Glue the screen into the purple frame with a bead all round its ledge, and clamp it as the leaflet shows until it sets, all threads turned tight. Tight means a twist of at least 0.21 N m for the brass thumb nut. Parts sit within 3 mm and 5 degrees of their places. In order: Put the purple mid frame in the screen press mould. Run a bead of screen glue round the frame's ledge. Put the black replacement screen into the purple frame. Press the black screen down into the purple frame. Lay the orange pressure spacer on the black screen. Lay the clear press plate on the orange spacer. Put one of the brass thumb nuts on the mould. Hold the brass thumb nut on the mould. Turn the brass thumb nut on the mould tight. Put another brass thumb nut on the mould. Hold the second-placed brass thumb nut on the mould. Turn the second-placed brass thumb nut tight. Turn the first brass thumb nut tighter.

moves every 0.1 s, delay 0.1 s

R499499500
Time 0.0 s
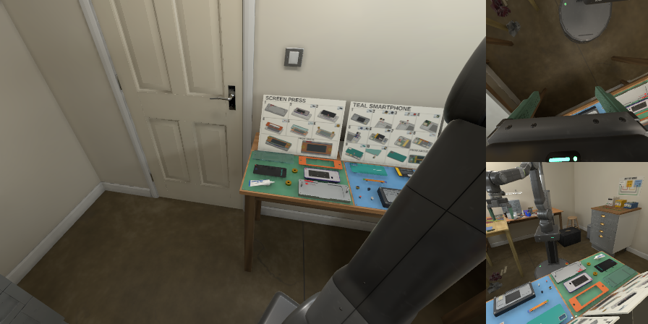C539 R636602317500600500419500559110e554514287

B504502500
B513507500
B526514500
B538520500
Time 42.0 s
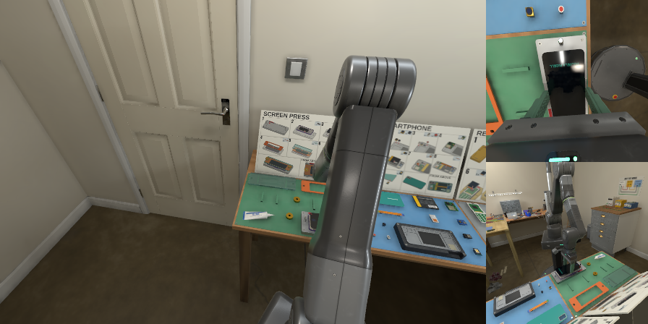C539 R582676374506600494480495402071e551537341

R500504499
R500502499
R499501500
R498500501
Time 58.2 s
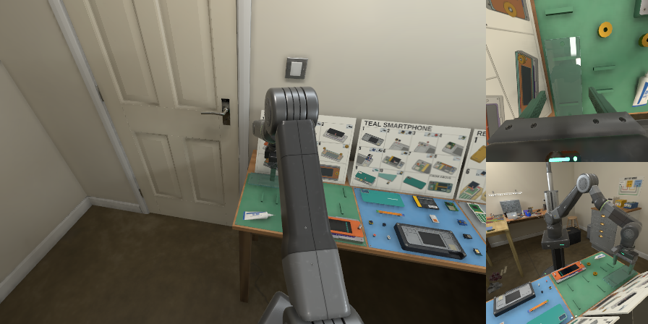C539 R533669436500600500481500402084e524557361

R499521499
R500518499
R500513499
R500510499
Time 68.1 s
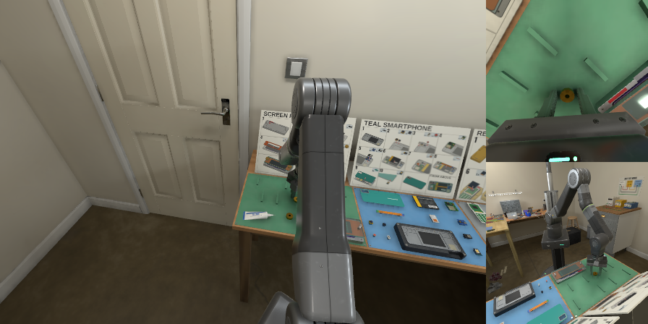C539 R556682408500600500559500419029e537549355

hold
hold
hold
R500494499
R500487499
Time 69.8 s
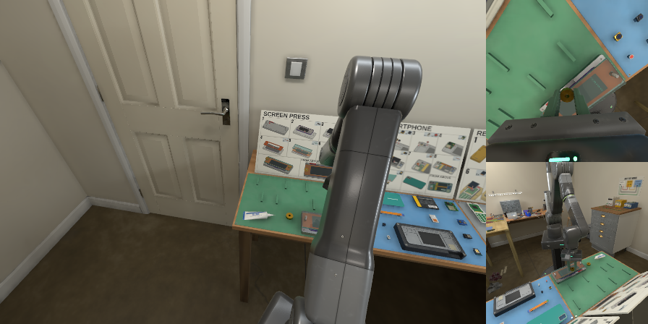C539 R589668383499600500565501424025e557536337

R535500472500497500500
R529500477500498500500
R520499483500498499500
R512499489
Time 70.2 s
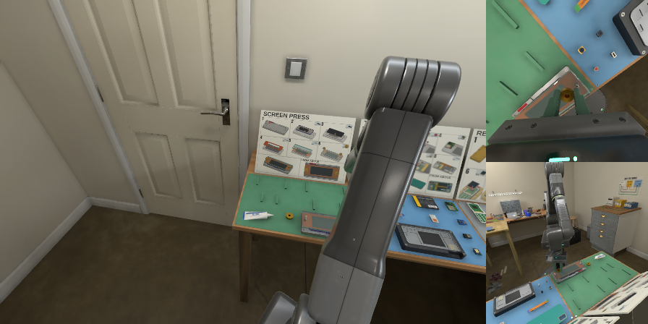C539 R603669372499600500568500426025e565535333

hold
hold
hold
R500499499
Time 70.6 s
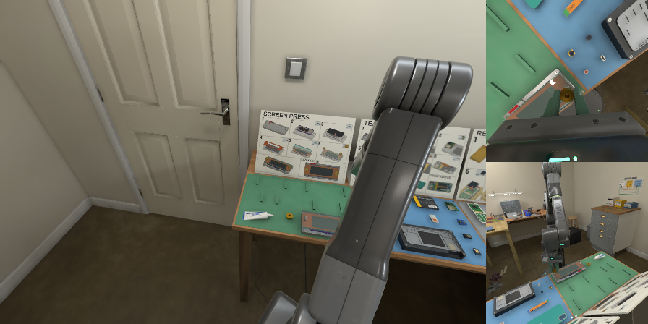C539 R605669370500600500568500427025e566535333

hold
hold
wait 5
R499502500
R499504500
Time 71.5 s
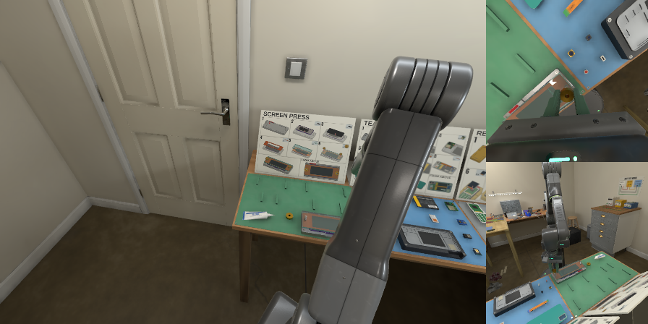C539 R605669370500600500568500427025e566535333

R499507500
R499509500
R499508499
R500505499
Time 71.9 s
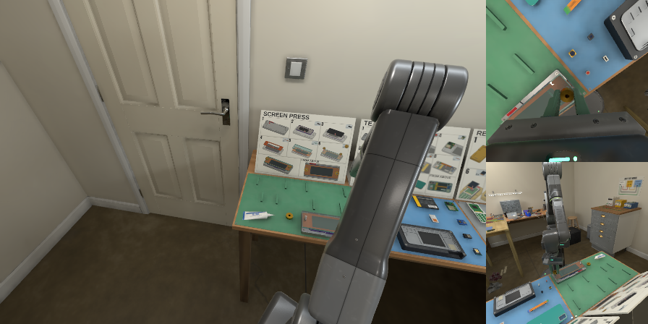C539 R605672371500600500568500427025e567537335

hold
hold
R499501499500523500500
R500501499500545500500
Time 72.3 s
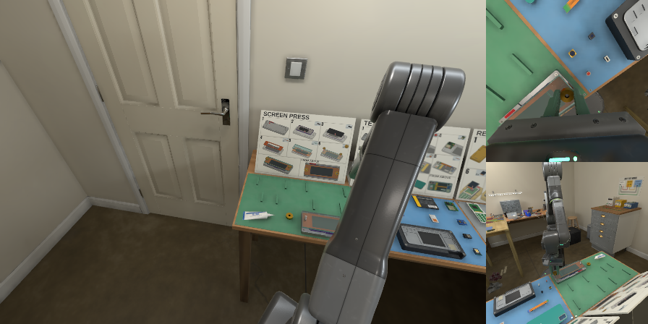C539 R605673370500600500565500424025e567538335

R500501499501552500500
R499501499500554500500
R499501499500554500500
R499501499500554500500
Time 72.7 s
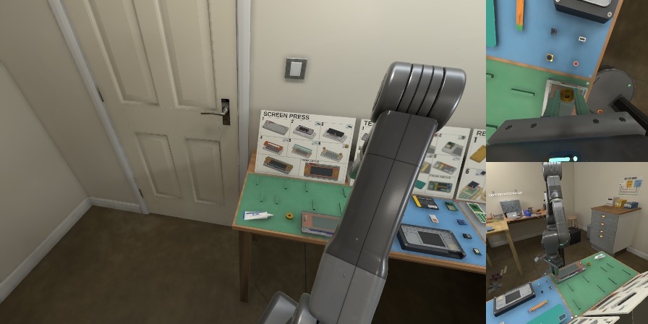C539 R605673370500600500491500400025e567538335

R499501499500554500500
R499501499500553500500
R499501499500553500500
R499501499500554500500
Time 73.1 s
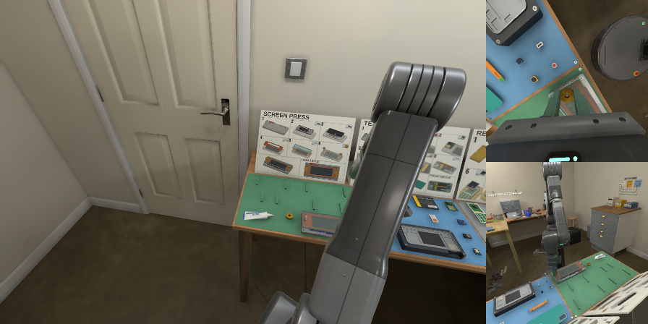C539 R605673370500600500422500437025e567537335

R499501499500554500500
R499501499500554500500
R499501500500554500500
R499501500500554500500
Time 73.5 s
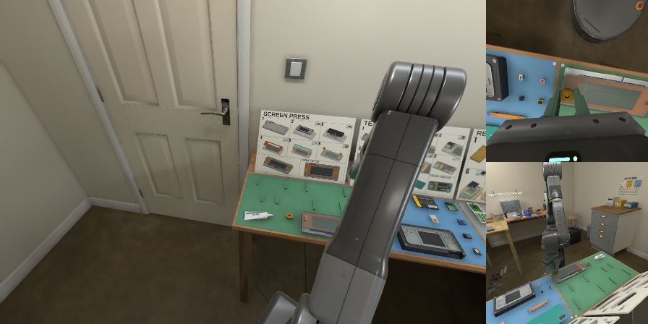C539 R605673370500600500401500513025e567537335

R499501500500554500500
R499501500500553500500
R499501500500553500500
R499501500500554500500
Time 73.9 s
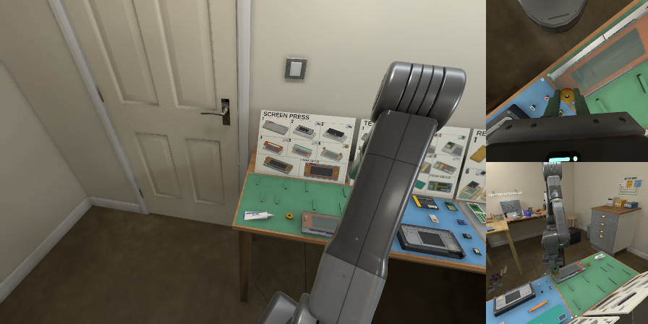C539 R605673370500600500441500581025e567537335

R499501500500554500500
R499501500500554500500
R499501500500554500500
R499501500500554500500
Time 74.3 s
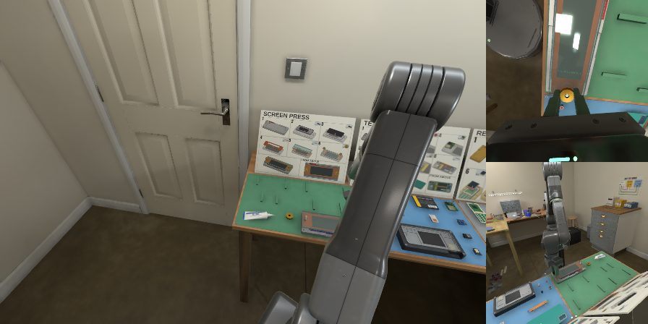C539 R605673370500600500518500598025e567537335

R499501500500553500500
R500501500500553500500
R500501500500554500500
R500501500500554500500
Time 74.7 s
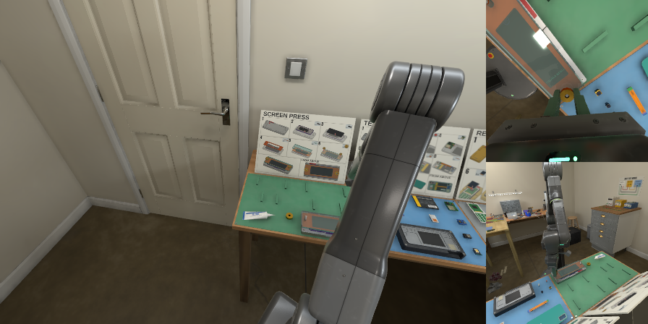C539 R605673371500600500577500563025e567538336

R500501500500554500500
R500501500500550500500
R500501500500531500500
R499501500500511500500
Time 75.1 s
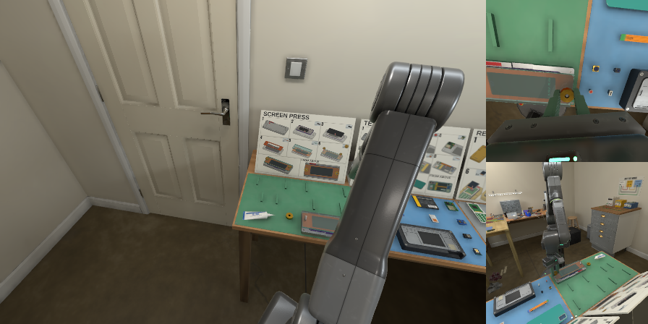C539 R605673371500600500599500484025e567538336

hold
hold
R499501500500501500510
R499501500500501500508
hold
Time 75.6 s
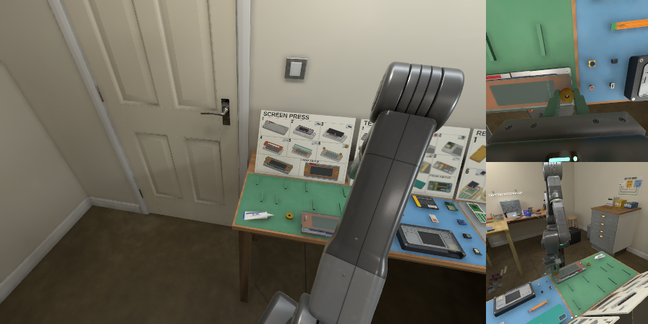C539 R605673371500600500598500480025e567538336

hold
R500499499501496500500
R500499498501478500500
R499499498500459500500
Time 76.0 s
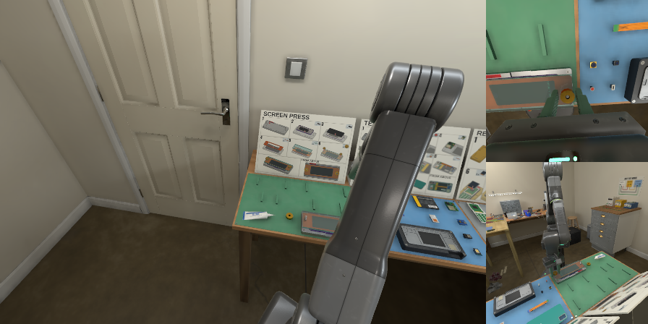C539 R605674371500600500600500494033e567538336

R499500499500450500500
R499500500500449500500
R499499499500449500500
R499499499500449500500
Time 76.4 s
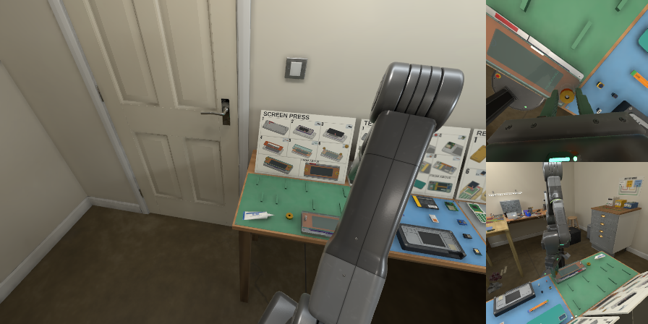C539 R605674371500600500582500557033e567538336

R500499498500449500500
R500500499500448500500
R500500499500448500500
R500499499500449500500
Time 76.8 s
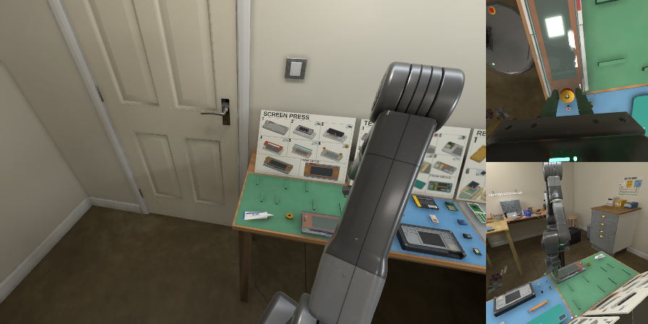C539 R605674370500600500507500600033e567538336

R500499499500449500500
R499499499500449500500
R499500499500449500500
R500500499500449500500
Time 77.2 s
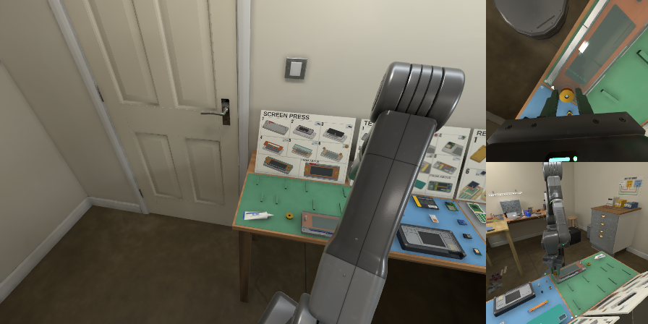C539 R605674370500600500435500576033e567538335

R500499499500449500500
R500499499500448500500
R500499499500448500500
R500500499500449500500
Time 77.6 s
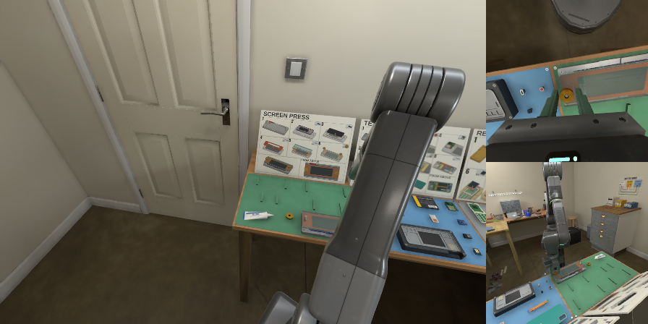C539 R605674370500600500400500508033e567538335

R500500499500449500500
R500499500500449500500
R500499500500449500500
R499499499500448500500
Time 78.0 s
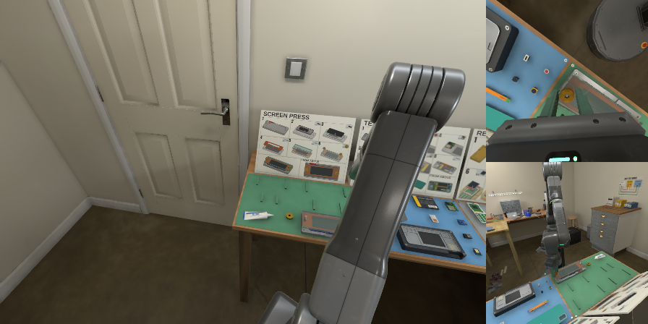C539 R605674370500600500424499435033e567538336

R499500499500448500500
R500500499501449500500
R500499499501449500500
R499499499500449500500
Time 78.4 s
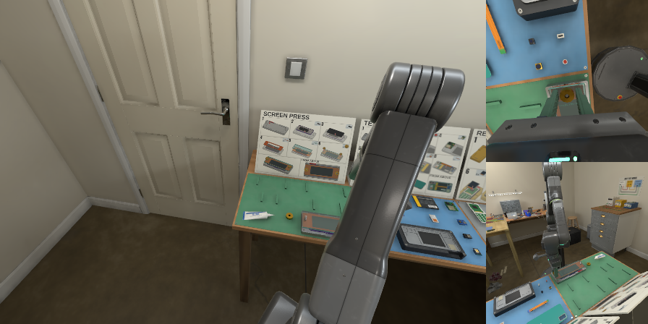C539 R605674370500600500492500400033e567538335

R499499500500449500500
R500499500500452500500
R500499499500470500500
hold
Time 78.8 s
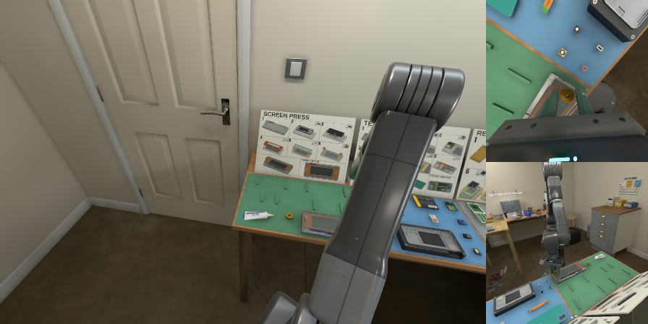C539 R605674370500600499554500416033e567538336

hold
R500500499501500500467
hold
hold
